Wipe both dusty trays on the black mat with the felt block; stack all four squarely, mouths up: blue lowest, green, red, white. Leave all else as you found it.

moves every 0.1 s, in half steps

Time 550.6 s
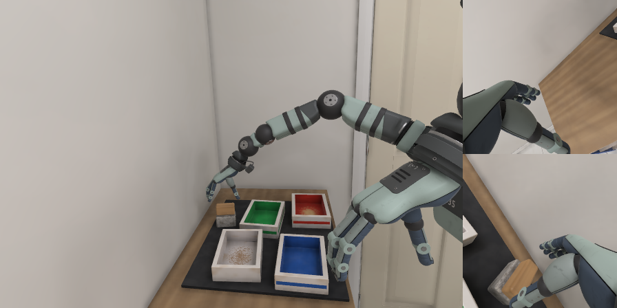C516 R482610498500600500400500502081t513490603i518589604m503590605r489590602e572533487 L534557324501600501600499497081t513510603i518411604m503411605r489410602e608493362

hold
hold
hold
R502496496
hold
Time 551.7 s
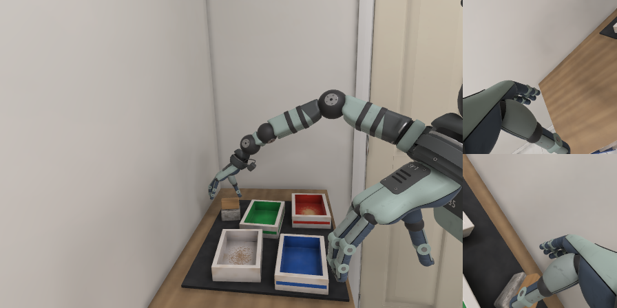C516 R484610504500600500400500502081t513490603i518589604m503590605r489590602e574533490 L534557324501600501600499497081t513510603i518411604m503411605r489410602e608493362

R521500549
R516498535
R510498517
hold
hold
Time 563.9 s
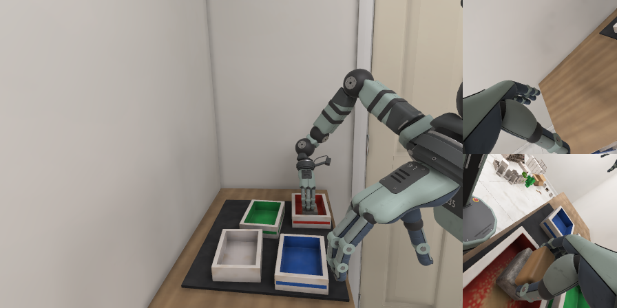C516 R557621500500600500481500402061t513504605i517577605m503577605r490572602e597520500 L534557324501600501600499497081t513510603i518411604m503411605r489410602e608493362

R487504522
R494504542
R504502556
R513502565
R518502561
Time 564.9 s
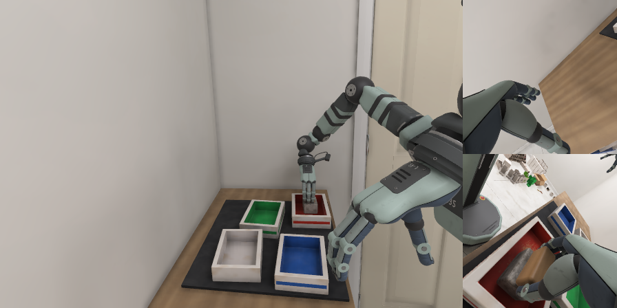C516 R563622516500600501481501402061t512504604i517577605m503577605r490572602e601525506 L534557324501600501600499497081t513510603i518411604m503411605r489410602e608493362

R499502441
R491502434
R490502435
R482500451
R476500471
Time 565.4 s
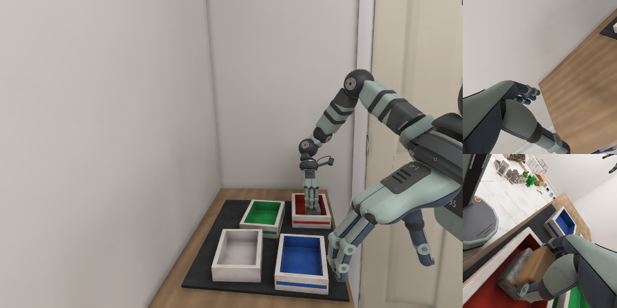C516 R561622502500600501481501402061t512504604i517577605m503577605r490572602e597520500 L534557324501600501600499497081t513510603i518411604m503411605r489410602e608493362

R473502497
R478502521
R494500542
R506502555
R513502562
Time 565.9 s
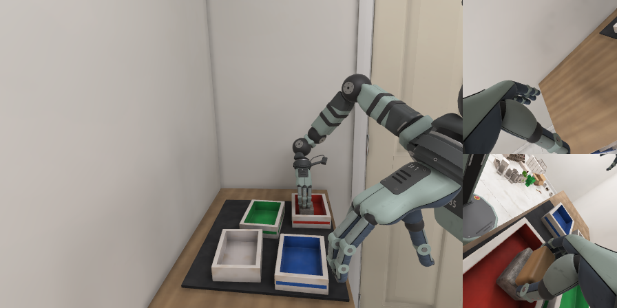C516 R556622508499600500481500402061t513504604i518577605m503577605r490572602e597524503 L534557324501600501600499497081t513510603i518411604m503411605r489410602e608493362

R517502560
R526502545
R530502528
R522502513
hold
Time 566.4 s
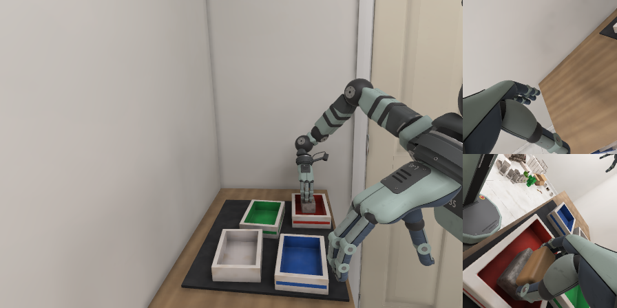C516 R561622518499600500481500402061t512504604i517577605m503577605r490572602e601527507 L534557324501600501600499497081t513510603i518411604m503411605r489410602e608493362

hold
hold
R504480499
R506452501
R503422498
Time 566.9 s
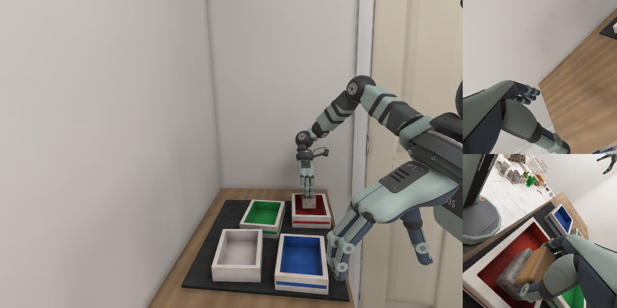C516 R561615519500600500481500402061t512504604i517577605m503577605r490572602e602525507 L534557324501600501600499497081t513510603i518411604m503411605r489410602e608493362

R501406494500502500500
R490412493500514500500
R471432491500526500500
R450458489502534499500
R435480489500536500500
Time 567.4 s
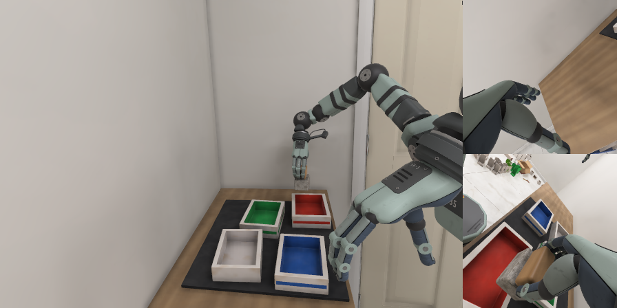C516 R555598517500600501465501406061t512504604i517577605m503577605r490572602e609516503 L534557324501600501600499497081t513510603i518411604m503411605r489410602e608493362

R428494486500536500500
R428502486500536500500
R429504485501536502500
R428506483501536502500
R428506483501536502500
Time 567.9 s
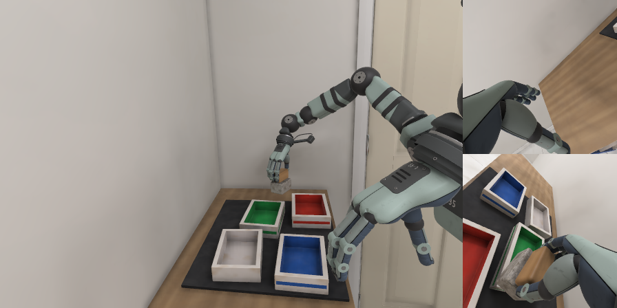C516 R535599514500600501435501424061t512504604i517577605m503577605r490572602e604518503 L534557324501600501600499497081t513510603i518411604m503411605r489410602e608493362

R429506485500534500500
R428506486500534500500
R428506486501536502500
R429506485501536502500
R429504485501536502500
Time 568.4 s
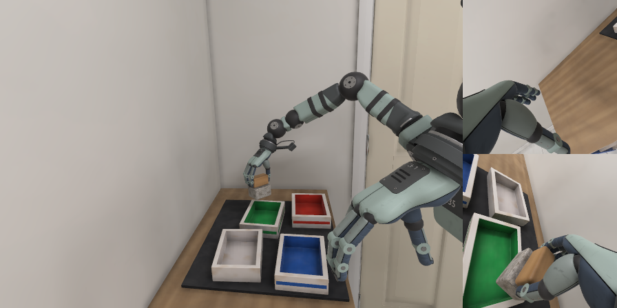C516 R513602510500600501412501452061t512504604i517577605m503577605r490572602e594521499 L534557324501600501600499497081t513510603i518411604m503411605r489410602e608493362

R428504483501536502500
R428506483500536503500
R429510485498536501500
R431512486500536500500
R433520487501536502500
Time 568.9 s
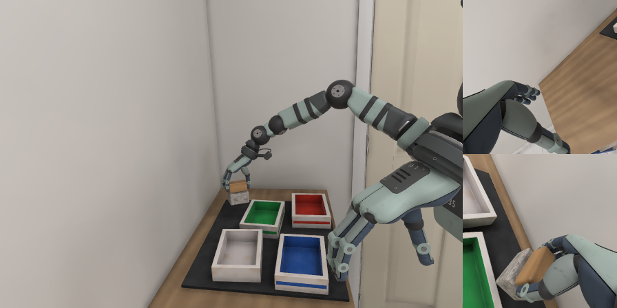C516 R493605506500600500401500484061t512504604i517577605m503577605r490572602e581527493 L534557324501600501600499497081t513510603i518411604m503411605r489410602e608493362

R441534487501534502500
R460552490500530500500
R479564495500524500500
R493560498
R502548499501504502500
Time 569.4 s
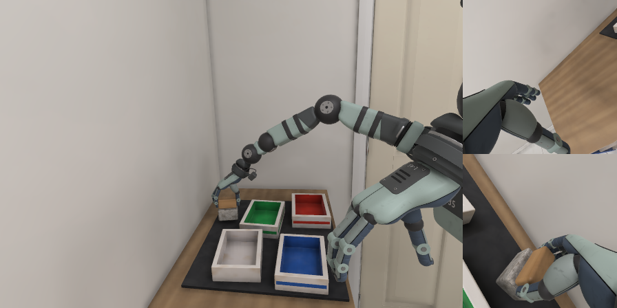C516 R484620505500600500400500504061t512504604i517577605m503577605r490572602e571537488 L534557324501600501600499497081t513510603i518411604m503411605r489410602e608493362

R503528498
R503514498
R503502498
hold
hold
hold
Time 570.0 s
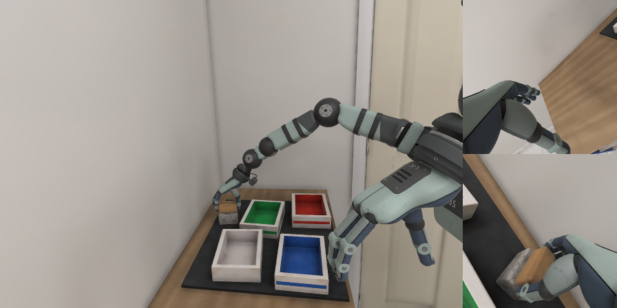C516 R485623505499600500400499505061t513504604i517577605m503577605r490572602e570539488 L534557324501600501600499497081t513510603i518411604m503411605r489410602e608493362

Rt501518499i500489500m500494500
R502498499t500506500i500496500m500498500
Rt500499500i500501500m500501500
R502496499r500501500
R503494498i500501500m500501500r500502500
R503490498t500499500i500501500m500501500
R503476498t500498500i500503500m500503500r500504500
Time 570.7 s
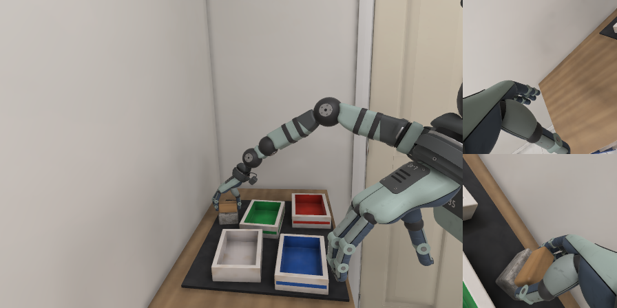C516 R485622505500600500400500505065t513501604i518579605m503579605r490574602e570539488 L534557324501600501600499497081t513510603i518411604m503411605r489410602e608493362

R502462499t500492500i500506500m500506500r500509500
R503454498i500506500m500506500r500511500
R503454498i500503500
R503470498m500501500
hold
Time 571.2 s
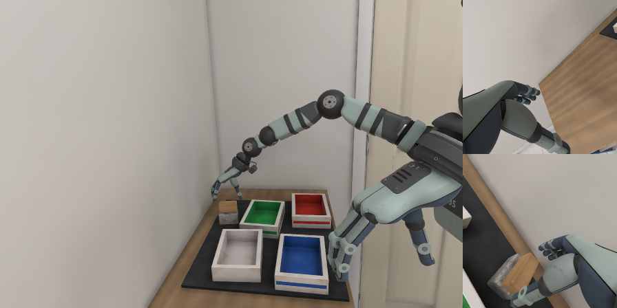C516 R485613505500600500400499505080t513493604i518585605m503585605r490585602e572533487 L534557324501600501600499497081t513510603i518411604m503411605r489410602e608493362

hold
hold
R508478497501502504500t500502500i500498500m500499500r500499500e512488506
R521462495500506507500t500506500i500494500m500495500r500495500e525468511
R551464488500508510500t500509500i500492500m500492500r500492500
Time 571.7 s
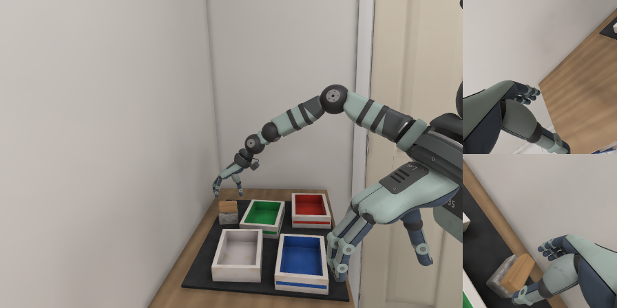C516 R487608505496600500400496507071t513497605i518581605m503582605r490582602e575529488 L534557324501600501600499497081t513510603i518411604m503411605r489410602e608493362

R576482482501510512500t500510500i500490500m500490500r500490500
R577516483502512513500t500510500i500490500m500489500r500489500
R562546487502510513500t500511500i500489500m500489500r500489500
R537556490503508510500t500511500i500489500m500489500r500489500
R515546494502506506500t500511500i500489500m500489500r500489500
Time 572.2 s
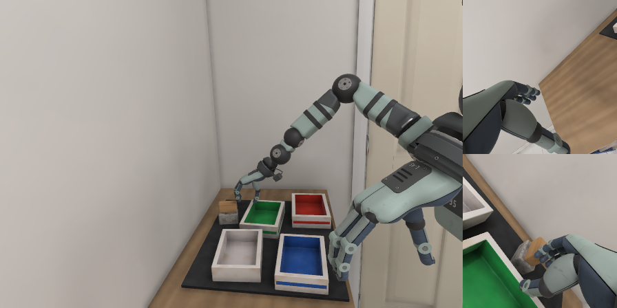C516 R502616502485599503402485516039t513513605i518564605m503565605r490565602e586523494 L534557324501600501600499497081t513510603i518411604m503411605r489410602e608493362

R505526496500504503500t500510500m500489500r500489500
Rt500505500i500495500m500495500r500495500
Rt500503500i500496500m500496500r500496500
Ri500498500
R502500499r500499500
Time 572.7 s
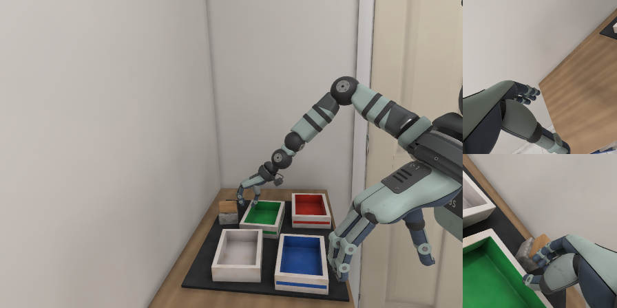C516 R502618502484599503403484517023t513521605i517556605m503557606r490556602e585524495 L534557324501600501600499497081t513510603i518411604m503411605r489410602e608493362

R502506499t500503499i500498499m500498499
R503516498t500502500i500499500m500499500
R504526499
R503534500m500501500
R502536499501500502500
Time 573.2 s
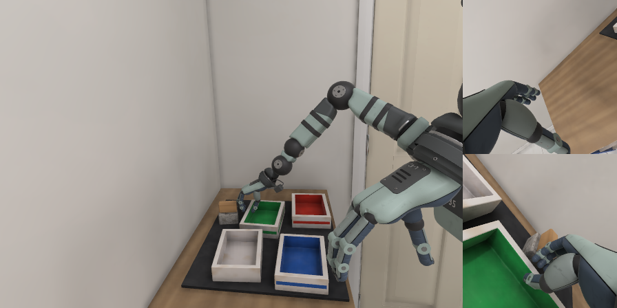C516 R503625502484599503403484517020t513523605i517556605m503556605r490557602e583528495 L534557324501600501600499497081t513510603i518411604m503411605r489410602e608493362

R502534499
R502526499
R503516498
hold
hold
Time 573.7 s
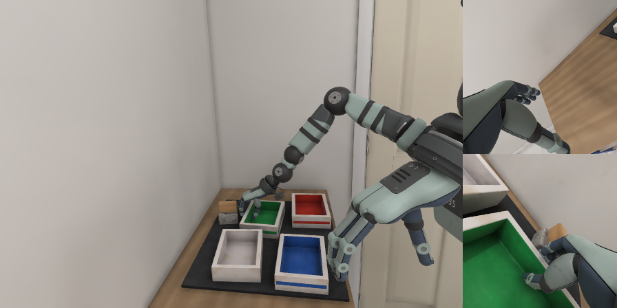C516 R503630502484599504403484517021t513523605i517556605m503556605r490557602e580532496 L534557324501600501600499497081t513510603i518411604m503411605r489410602e608493362

hold
R502500499t500504500i500496500m500497500r500496500
Rt500506500i500495500m500495500r500495500
Ri500494500r500494500
Rt500505500i500500499m500495500r500494500
Rt500505500i500501499m500495500r500494500
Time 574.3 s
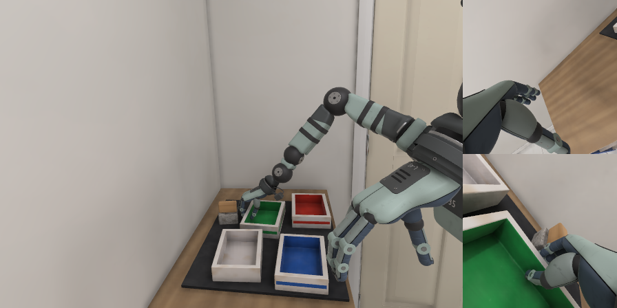C516 R503631502484599504403484517011t513528605i518553605m503551605r490549603e580532496 L534557324501600501600499497081t513510603i518411604m503411605r489410602e608493362

Rt500500499m500495500r500494500
Rt500506498i500496499m501499499r500498499
Rt501515495i500491498m501498498r500496498
Rt502523491i499488496m501496497r501496498
Rt502523491
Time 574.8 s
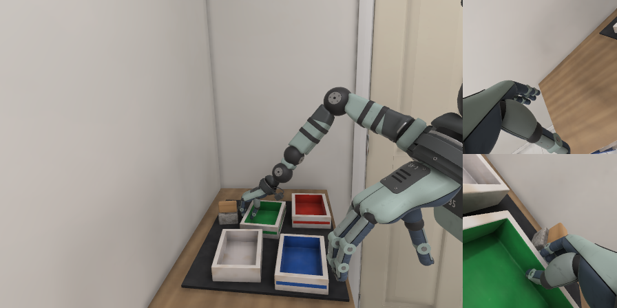C516 R503631502484599504403484517008t513529604i517551605m504550605r489548603e580532496 L534557324501600501600499497081t513510603i518411604m503411605r489410602e608493362

R500496497i500489496m500495498
R500488497499500496500t502521491
R500476497498500491500
R499464498498500484500
R499458498497500475500
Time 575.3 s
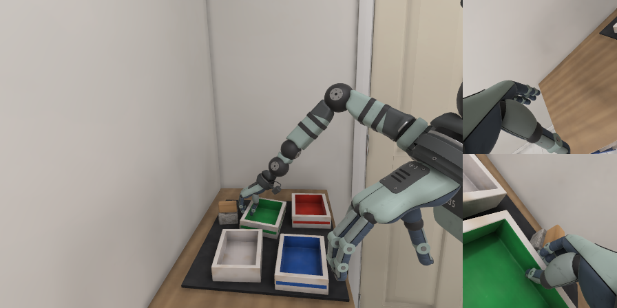C516 R503627502491600502402491517008t514529605i518550605m504549605r490547602e580529494 L534557324501600501600499497081t513510603i518411604m503411605r489410602e608493362

R499458498496500471500
R499464498496500471500
R497468500494500472500
R497470500494500472500
R499470498496500471500
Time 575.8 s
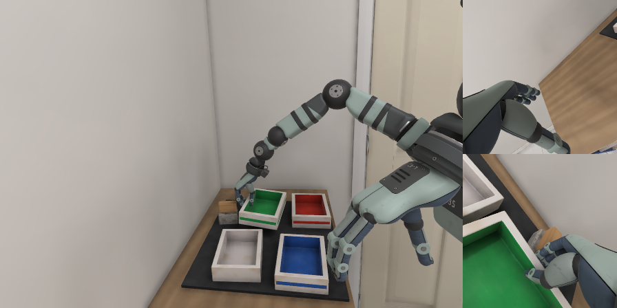C516 R502618502520598497403520517008t514529605i518550605m504549605r490546602e577526487 L534557324501600501600499497081t513510603i518411604m503411605r489410602e608493362

R499468496497500472500
R503452490498500484500
R507442480
R517450453500498497500
R525466422
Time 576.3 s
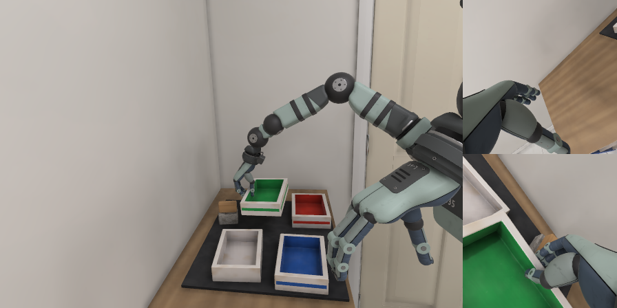C516 R504607495530595496406530515008t514529605i518550605m504549605r490546602e576520481 L534557324501600501600499497081t513510603i518411604m503411605r489410602e608493362

R529486404500498500500t500522491r500498499
R528502400500498500500
R528512400500496497500e500484473
R528512400
R529512401499498498500
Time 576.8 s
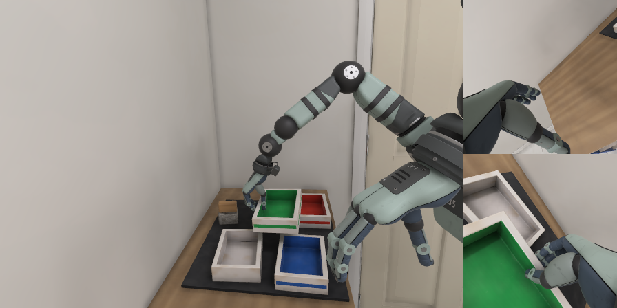C516 R511609468530595497405530513008t514529605i518550605m504549605r490547602e579513473 L534557324501600501600499497081t513510603i518411604m503411605r489410602e608493362

R530512399499498498500
R530512399499498498500
R529510401499498498500
R527510411499498498500
R524510421
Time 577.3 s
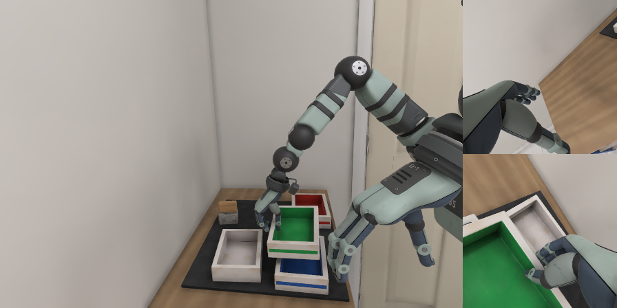C516 R518613442530595497405530511008t514529605i518550605m504549605r490547602e577510461 L534557324501600501600499497081t513510603i518411604m503411605r489410602e608493362

R519508439500498497500t499521491m500496498
R514504458
R508500477
hold
hold
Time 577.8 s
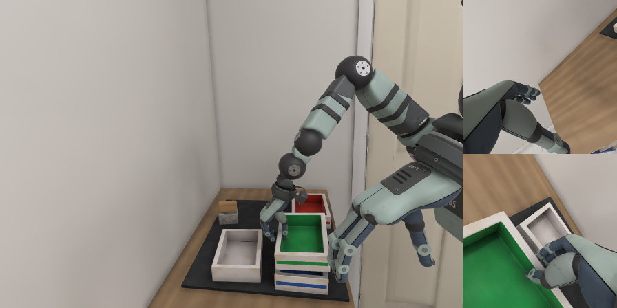C516 R520614434531595498405531511008t514529605i518550605m503549605r490547602e576510455 L534557324501600501600499497081t513510603i518411604m503411605r489410602e608493362

hold
hold
R503496500
R504496502
hold
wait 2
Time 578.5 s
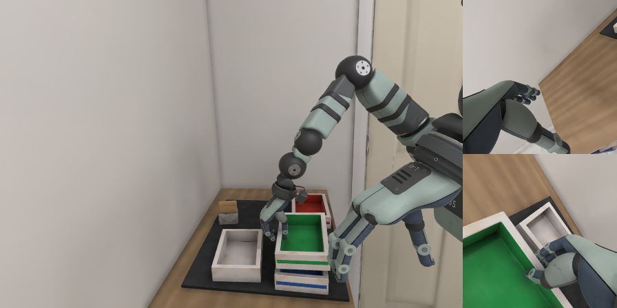C516 R521614435531595497405531511008t514529605i518550605m503549605r490547602e576510456 L534557324501600501600499497081t513510603i518411604m503411605r489410602e608493362

R500504500497500502500
R500512500495500506500
R500516500495500506500
R500514500494500505500
R502512499495500504500
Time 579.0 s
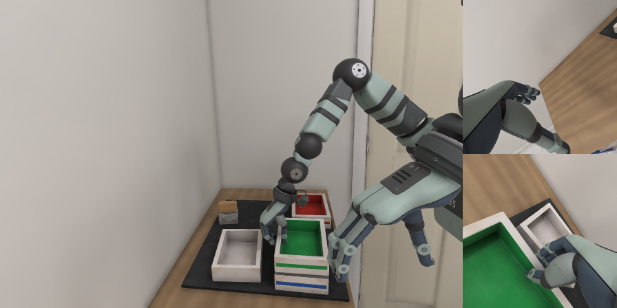C516 R520617435526596494404527510008t513529605i518550605m503549605r490547602e575512458 L534557324501600501600499497081t513510603i518411604m503411605r489410602e608493362

R502508499
R502502499
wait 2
Rt499517494i499491497m500497499
R503496500t500506498i500497499m500499500r500499500
Rt500499500i500501500m500501500r500501500
hold
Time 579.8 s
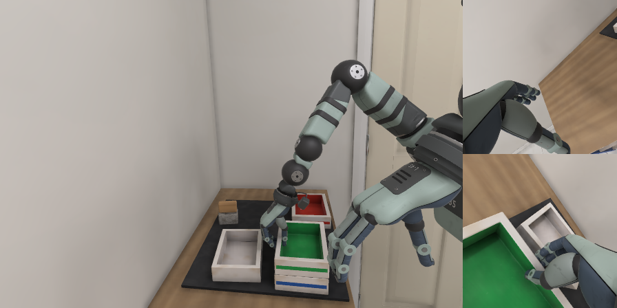C516 R520619435525597493404526509011t513527605i518551605m503550605r490548602e574512459 L534557324501600501600499497081t513510603i518411604m503411605r489410602e608493362

R503494500i500501500m500501500r500501500
R503490500t500500499i500501500m500501500r500501500
R502474499t500497500i500503500m500503500r500503500
R503454500t500492500i500507500m500507500r500508500
R507430512500498500500t499490499i500510500m500510500r500510500
